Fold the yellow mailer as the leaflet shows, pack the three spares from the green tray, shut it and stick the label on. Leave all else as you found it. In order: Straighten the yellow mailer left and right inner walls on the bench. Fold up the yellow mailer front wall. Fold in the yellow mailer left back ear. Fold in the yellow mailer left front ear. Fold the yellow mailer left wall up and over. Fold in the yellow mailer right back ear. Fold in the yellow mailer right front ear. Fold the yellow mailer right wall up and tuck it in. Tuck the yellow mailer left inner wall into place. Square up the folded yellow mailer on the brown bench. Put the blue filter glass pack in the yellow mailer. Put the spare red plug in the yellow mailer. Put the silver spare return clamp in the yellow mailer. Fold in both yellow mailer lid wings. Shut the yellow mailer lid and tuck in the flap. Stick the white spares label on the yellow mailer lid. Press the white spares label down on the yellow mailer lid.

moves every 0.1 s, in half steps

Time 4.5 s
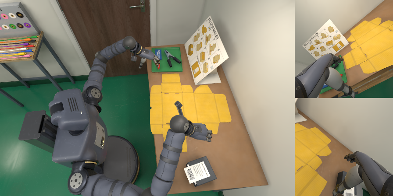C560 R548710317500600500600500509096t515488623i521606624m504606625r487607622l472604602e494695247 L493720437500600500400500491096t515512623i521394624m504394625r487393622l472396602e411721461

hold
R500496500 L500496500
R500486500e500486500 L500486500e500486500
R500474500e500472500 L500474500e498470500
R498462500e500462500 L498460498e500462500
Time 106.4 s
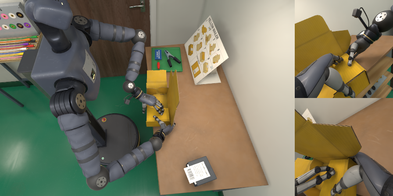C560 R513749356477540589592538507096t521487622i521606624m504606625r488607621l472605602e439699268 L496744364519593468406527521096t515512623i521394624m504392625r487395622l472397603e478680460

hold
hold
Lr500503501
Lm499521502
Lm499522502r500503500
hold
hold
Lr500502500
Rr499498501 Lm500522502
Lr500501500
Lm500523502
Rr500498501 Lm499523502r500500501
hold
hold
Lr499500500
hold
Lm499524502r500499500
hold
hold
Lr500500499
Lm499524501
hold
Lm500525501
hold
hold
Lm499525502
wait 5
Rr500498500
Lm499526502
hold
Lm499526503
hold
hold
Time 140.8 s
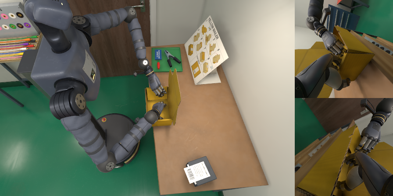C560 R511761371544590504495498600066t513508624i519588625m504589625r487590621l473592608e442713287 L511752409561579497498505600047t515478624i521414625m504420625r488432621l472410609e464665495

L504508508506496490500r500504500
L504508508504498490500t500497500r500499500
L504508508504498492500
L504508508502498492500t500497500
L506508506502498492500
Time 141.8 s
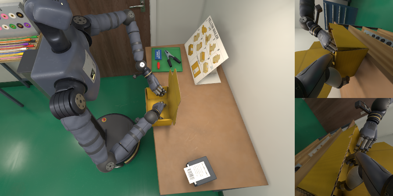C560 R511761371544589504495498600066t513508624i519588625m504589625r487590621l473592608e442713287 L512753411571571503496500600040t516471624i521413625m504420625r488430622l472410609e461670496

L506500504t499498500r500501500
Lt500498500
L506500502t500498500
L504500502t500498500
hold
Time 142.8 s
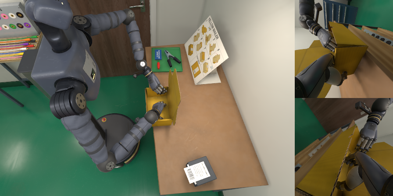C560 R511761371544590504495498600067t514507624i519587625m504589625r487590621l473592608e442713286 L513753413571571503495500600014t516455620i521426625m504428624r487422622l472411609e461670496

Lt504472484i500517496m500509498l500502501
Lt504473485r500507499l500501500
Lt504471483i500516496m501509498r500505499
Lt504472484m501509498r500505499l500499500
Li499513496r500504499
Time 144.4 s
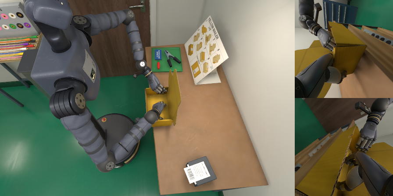C560 R511761371544589504495498600067t514506624i519586625m504589625r487590621l473592608e442713286 L513754413571570504495500600003t515452621i521434624m504433624r487433621l472413610e461670496

L498526486
L498530486t507469480i500515495r500505499
L500534488t508469480
L500536488
Lr501504499
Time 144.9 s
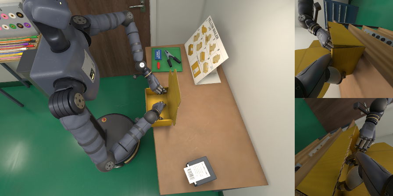C560 R511761371545589504495498600067t514506624i518586625m504589625r487590621l473592608e442713287 L513755413571570503494501600003t511453621i521435623m504434624r487434621l472413610e460673496

L502534490502502502500t510468479r501503499
hold
hold
Lt507477488i500508497m500505498
Lt502494498i500502500m500501500r500501500
L502530492t500501500i500499500m500499500r500499500
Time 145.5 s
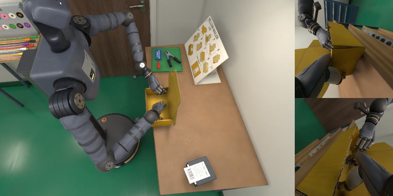C560 R511761371545589504495498600067t514506624i518586625m504589625r487590621l473592608e441713287 L513756412570571503494502600005t509455621i521436623m504435623r488434621l472413610e460673496

Lt501501500i500497500m500497500r500497500l500497499
Lt502499499m500497500r500498500l500499500
Li500499500m500501500r500501500l500501500
Lt502495498i500503500m500504500l500503501
R504516498 Lt503494498i500505500r500502500l500503500
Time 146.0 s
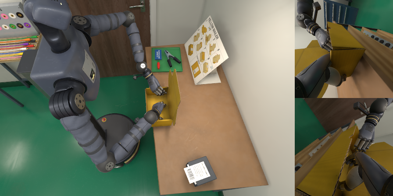C560 R511761371545589504495498600066t514507624i518587625m504589625r487590621l473592608e441713287 L513757411569573503494501600012t508461622i521434623m504434623r488433621l472413610e461672495

Lt503493498i500505500l500504500
Lt503492498l500506500
Lt504492498i500502500l500508500
Lt504491497l500508500
Lt504491497l500508499
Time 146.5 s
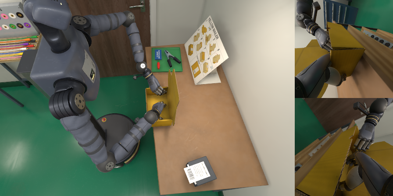C560 R511761371545589504495498600067t514506624i518587625m504589625r487590621l473592608e442713287 L513757411569573503494501600007t509460622i521439623m504437623r488434621l472423610e461672495

R502516496 Lt504490497l500507499
Ll500506499
Lt505489496l501506500
Lt505489496i500502499
hold
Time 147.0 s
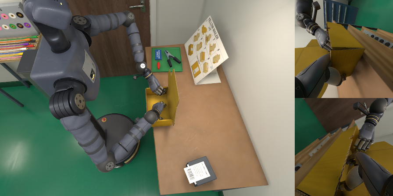C560 R511761371545589504495498600067t514506624i518587625m504589625r487590621l473592608e442713287 L513757412569572504494501600007t509459622i521439623m504437623r488434621l473434609e461672495

Lt505488495l500501500
L500514498t505490495i500500499m500498500r500498500l500498500
L492492496t507509500i500489501m500489501r500490501l499488500
L482464492t509516501i500485502m500488502r500489501
L474438490t508521502i500485502l500491500
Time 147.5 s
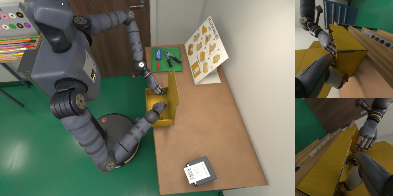C560 R511761371544590504495498600067t514506624i519587625m504589625r487590621l473592608e441713286 L511753411570572504495500600022t516466622i521429624m504428624r488426622l472425610e461670496

L468426495500500498500t502516502i500494501l500496500
L458422497496498502500t497510501e490450524
L456424501488494506500t496504501m500499500e477456532
L474442510470484516500t497502501i500501500e453482543
L494462520454476525500e433506549
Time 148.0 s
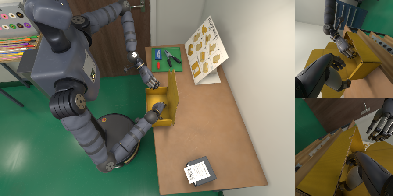C560 R511761371544590504495498600067t514507624i518587625m504589625r487590621l473592608e441713286 L500733411564577498485515598044t515483624i521424625m504424625r488423622l472421610e455660504

L506474526446472531500e425520545
L510478528445472533500e419532539
L512482528443472533500e416542531
L510482528443470533500
L510482528443470533500
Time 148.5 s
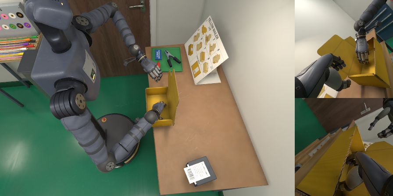C560 R511761371544590504495498600067t514506624i519587625m504589625r487590621l473592608e441713286 L501727418543585469451551571044t515483625i521424625m504424625r488423622l472421610e434668514

L510484528443470533500
L510484528445470533500
L510484526445468535500
L510486524447468537500
L510486522449468537500
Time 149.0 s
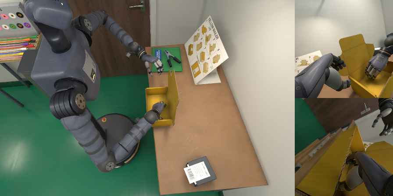C560 R511761371544590504495498600067t514506624i519587625m504589625r487590621l473592608e442713286 L502722423531574440422555528044t515483625i521424625m504424625r488423622l472421610e416680514

L512486518453468539500
L512488514455470541500
L512488512457470543500
L510488512459470545500
L512488510461470547500
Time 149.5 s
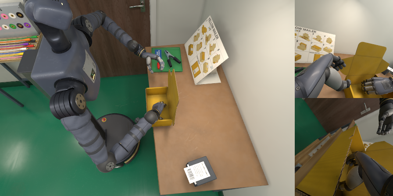C560 R511761371544590504495498600067t514506624i519587625m504589625r487590621l473592608e442713286 L504717426526555421404523485044t515483625i521424625m504424625r488423622l472421610e412681514

L512490506463472549500
L512490504465474553500
L512490502467476555500
L514490500469476557500e536466507
L514492496471478558500
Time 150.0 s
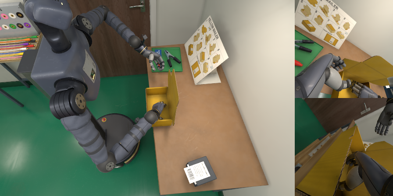C560 R511761371544590504495498600067t514506624i519587625m504589625r487590621l473592608e441713286 L507713427524538410416461461044t515483625i521424625m504424625r488423622l472421610e419674516

L514492494473480560500
L514492492473480562500
L516492492473482564500
L516494490473484564500
L516492488473486566500
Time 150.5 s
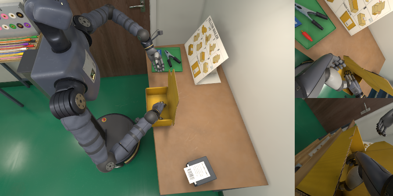C560 R511761371544590504495498600067t514506624i519587625m504589625r487590621l473592608e441713286 L510711424520528406461414466044t515483625i521424625m504424625r488423622l472421610e430671514

L516492486475486566500
L516490486475486566500
L514492486473486566500
L514492488473486564500
L514494488475486564500
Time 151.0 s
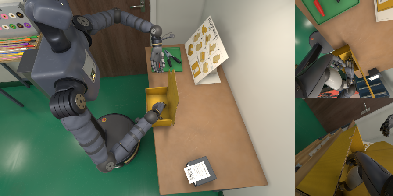C560 R511761371544590504495498600067t514506624i519587625m504589625r487590621l473592608e441713286 L514707421520516403523403488044t515483625i521424625m504424625r488423622l472421610e442674508

L514494488475486566500e540510473
L514494488477486560500e534508475
L510496492485492536500
hold
hold
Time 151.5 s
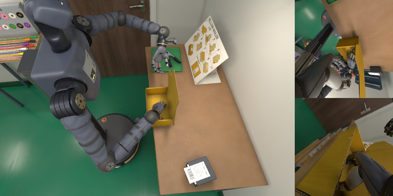C560 R511761371544590504495498600067t514506624i519587625m504589625r487590621l473592608e441713286 L515706419522510403556417504044t515483625i521424625m504424625r488423622l472421610e448677503

hold
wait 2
L504504500
hold
hold
L508502500
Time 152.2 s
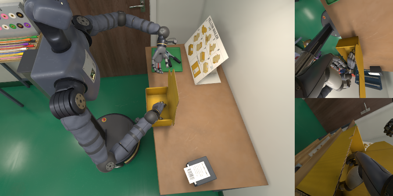C560 R511761371544590504495498600067t514506624i519587625m504589625r487590621l473592608e441713286 L516706419522510403555417504044t515483625i521424625m504424625r488423622l472421610e448677503

L532502493500500504500
L556502485500502508500
L556502475500502510500
R502516496 L542502469500500508500
L523502464
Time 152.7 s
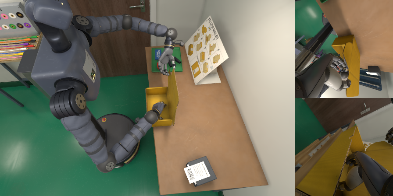C560 R511761371544590504495498600067t514506624i519587625m504589625r487590621l473592608e441713286 L526706414521511403560420503044t515483625i521424625m504424625r488423622l472421610e459678494

L509502460
L499502462502500492500
L495502468502498482500
L486504482501496468500
L478506494503496454500
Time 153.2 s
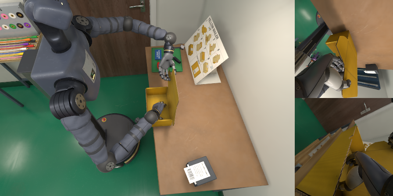C560 R511761371544590504495498600067t514506624i519587625m504589625r487590621l473592608e441713287 L526706405523510403552415503044t515483625i521424625m504424625r488423622l472421610e458679494

L476506500505494448500
L480504500503494448500e449500541
L484506500503494448500
L488506500503494446500
L490508500501494446500t496499499
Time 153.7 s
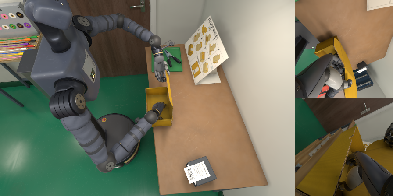C560 R511761371544590504495498600067t514506624i519587625m504589625r487590621l473592608e442713286 L519707405530501405507400501045t519484625i519423625m504424625r488423622l472421610e445681503

L492510500501496446500t494499499
L494512500503500444500t492499499i504501500
L494512502503502444500t491500500i504501501
L494514502505502444500t490500500
L494518500507504444500
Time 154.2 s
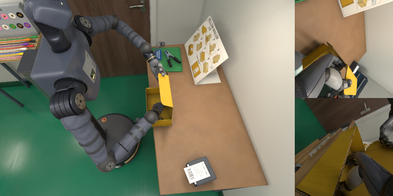C560 R511761371544590504495498600067t514506624i519587625m504589625r487590621l473592608e442713286 L516709405527488405459409500044t518483624i519424625m504424625r488423622l472421610e435685506

L496520500509506446500t492499499i504500500e486506502
L498524500509508450500t493498499
L502536500510508470500
L504548500510508496500e556446501
L508556500504504520500t495497499i501497500e578424497
